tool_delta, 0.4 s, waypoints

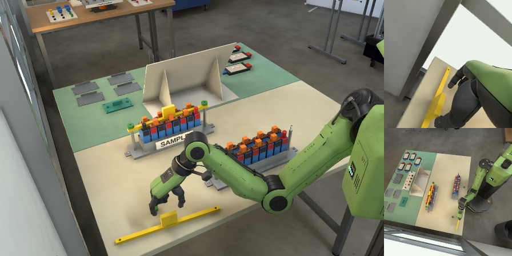R -106 798 668, 0 100 1, -94 0 -34, 44, tips 15 7 124, 15 87 125, 7 44 74, -10 40 66. Base. Camera 879, -3 60 80, 100 4 0

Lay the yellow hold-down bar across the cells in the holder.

R502499531500500499499t500499500i500501499m500500500r500500500 B500500500
